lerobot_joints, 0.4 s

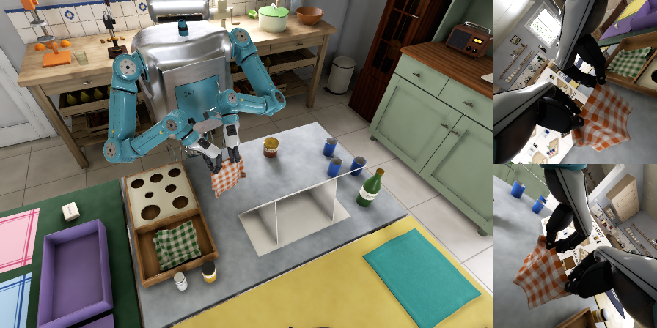R joints 37 29 -35 126 34 -86 17, 459 -107 201, 14 2 -99, 81 58 12, 0, tips 16 39 125, 21 54 126, 4 51 126. L joints 55 12 -64 116 16 -99 52, 448 -19 199, 13 2 -99, -94 33 -12, 0, tips 15 -42 124, 21 -57 125, 3 -52 125. Torso joints 349. Base. Camera 1074 -368 928, -57 38 -73, 53 85 2
{"right_j1.pos": 37.4, "right_j2.pos": 29.2, "right_j3.pos": -35.1, "right_j4.pos": 126.2, "right_j5.pos": 33.8, "right_j6.pos": -86.2, "right_j7.pos": 17.1, "right_grip.pos": 0, "right_thumb_x.pos": 16.0, "right_thumb_y.pos": 38.8, "right_thumb_z.pos": 125.0, "right_index_x.pos": 20.6, "right_index_y.pos": 54.1, "right_index_z.pos": 125.6, "right_middle_x.pos": 3.6, "right_middle_y.pos": 51.2, "right_middle_z.pos": 126.4, "left_j1.pos": 55.0, "left_j2.pos": 11.6, "left_j3.pos": -64.0, "left_j4.pos": 116.1, "left_j5.pos": 15.7, "left_j6.pos": -98.6, "left_j7.pos": 52.5, "left_grip.pos": 0, "left_thumb_x.pos": 15.5, "left_thumb_y.pos": -42.1, "left_thumb_z.pos": 124.2, "left_index_x.pos": 20.7, "left_index_y.pos": -56.6, "left_index_z.pos": 124.7, "left_middle_x.pos": 3.2, "left_middle_y.pos": -52.2, "left_middle_z.pos": 125.4, "t1.pos": 348.6, "forward.pos": 0.0, "left.pos": 0.0, "turn_left.pos": 0.0}

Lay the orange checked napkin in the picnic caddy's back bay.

{"right_j1.pos": 37.1, "right_j2.pos": 29.6, "right_j3.pos": -34.7, "right_j4.pos": 126.4, "right_j5.pos": 34.1, "right_j6.pos": -85.8, "right_j7.pos": 16.9, "right_grip.pos": 0, "right_thumb_x.pos": 16.7, "right_thumb_y.pos": 54.2, "right_thumb_z.pos": 119.6, "right_index_x.pos": 20.1, "right_index_y.pos": 45.4, "right_index_z.pos": 122.3, "right_middle_x.pos": 4.9, "right_middle_y.pos": 44.8, "right_middle_z.pos": 123.5, "left_j1.pos": 55.2, "left_j2.pos": 11.1, "left_j3.pos": -64.2, "left_j4.pos": 115.7, "left_j5.pos": 15.5, "left_j6.pos": -98.8, "left_j7.pos": 52.5, "left_grip.pos": 1, "left_thumb_x.pos": 16.2, "left_thumb_y.pos": -55.4, "left_thumb_z.pos": 118.9, "left_index_x.pos": 20.2, "left_index_y.pos": -49.2, "left_index_z.pos": 122.0, "left_middle_x.pos": 4.0, "left_middle_y.pos": -46.6, "left_middle_z.pos": 122.8, "t1.pos": 348.6, "forward.pos": -0.1, "left.pos": -4.3, "turn_left.pos": -0.6}
